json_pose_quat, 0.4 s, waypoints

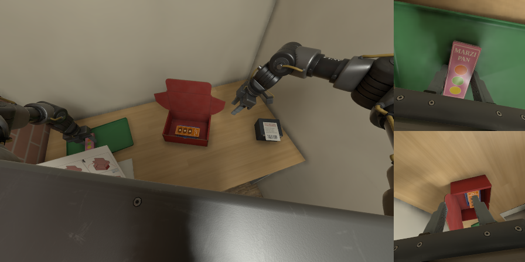R 581 -107 1009, 0 38 -93, -100 0 0, 50. L 394 666 799, 0 0 -100, 46 -89 0, 45. Base. Head 8 60. Camera 116 9 1564, 49 7 -87, 14 -99 0
{"right": {"position": [0.581, -0.107, 1.009], "rotation": [0.136, -0.693, 0.695, 0.135], "gripper": 0.050}, "left": {"position": [0.394, 0.666, 0.799], "rotation": [0.000, 0.971, 0.237, -0.001], "gripper": 0.045}, "base": [0.000, 0.000, 0.000], "head": [0.136, 1.053]}

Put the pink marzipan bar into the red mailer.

{"right": {"position": [0.582, -0.107, 1.009], "rotation": [0.137, -0.688, 0.700, 0.134]}, "left": {"position": [0.394, 0.666, 0.845], "gripper": 0.042}, "base": [0.000, 0.000, -0.001]}
